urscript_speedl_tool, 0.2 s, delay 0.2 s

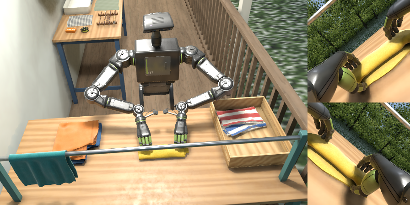R -68 1282 1062, 12 89 -43, 22 -45 -87, 55, tips 15 11 124, 21 82 125, 4 81 125, -12 80 122, -28 82 110. L 100 1282 1074, -7 90 -43, 11 44 89, 55, tips 15 -11 124, 21 -82 125, 4 -80 126, -13 -81 122, -28 -83 110. Base. Camera 2119, -2 66 75, 100 3 0

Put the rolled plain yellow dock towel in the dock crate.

speedl(in_tool([0.005, -0.002, -0.020, 0.45, 0.06, 0.00]), a=5) # right
rq_move(109) # right
set_thumb([0.000, 0.000, 0.000]) # right
set_index([0.000, -0.005, 0.000]) # right
set_middle([0.000, 0.000, 0.000]) # right
set_ring([0.000, 0.000, 0.000]) # right
set_little([0.000, 0.000, 0.000]) # right
speedl(in_tool([0.005, 0.000, -0.017, -0.47, 0.08, 0.00]), a=5) # left
rq_move(107) # left
set_thumb([0.000, 0.000, 0.000]) # left
set_index([0.000, 0.000, 0.000]) # left
set_middle([0.000, 0.000, 0.000]) # left
set_ring([0.000, 0.000, 0.000]) # left
set_little([0.000, 0.000, 0.000]) # left
set_base([0.000, 0.000, 0.00])
